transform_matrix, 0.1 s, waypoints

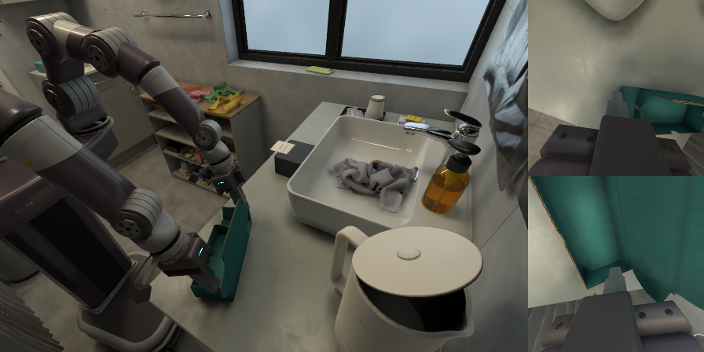R 599 -101 61, 38 3 -92, 92 11 39, 0. L 575 131 47, 37 -16 -91, 14 -97 22, 0. Base. Camera 816 -294 559, -28 71 -64, 95 31 -7
right matrix: -0.110 0.917 0.384 0.599 0.994 0.105 0.034 -0.101 -0.009 0.386 -0.923 0.061; gripper: 0.000
left matrix: 0.918 0.136 0.373 0.575 0.207 -0.965 -0.158 0.131 0.338 0.222 -0.914 0.047; gripper: 0.000
base: 0.000 0.000 0.000

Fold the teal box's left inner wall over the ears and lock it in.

right matrix: -0.106 0.921 0.374 0.597 0.994 0.099 0.037 -0.099 -0.003 0.376 -0.927 0.052
left matrix: 0.897 0.159 0.412 0.573 0.185 -0.982 -0.024 0.137 0.401 0.098 -0.911 0.068
